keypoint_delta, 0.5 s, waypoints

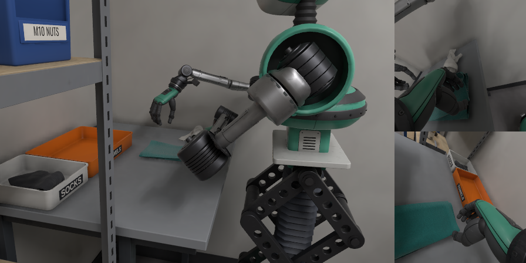R -116 348 1264, 0 100 0, -79 0 -61, 32, tips 15 23 124, 21 71 125, 4 70 125, -12 71 121, -27 73 109. L 102 427 1161, -3 98 18, 15 18 -97, 33, tips 15 -23 124, 21 -71 125, 4 -71 125, -13 -72 122, -28 -74 109. Base. Camera 470, 2 29 96, 100 -5 0

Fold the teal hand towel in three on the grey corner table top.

R500500500497500497504500503t500500500i500500500m500500500r500500500 L510519483495499515479496501t500500500i500500500m500500500r500501500l500500500 B500500500
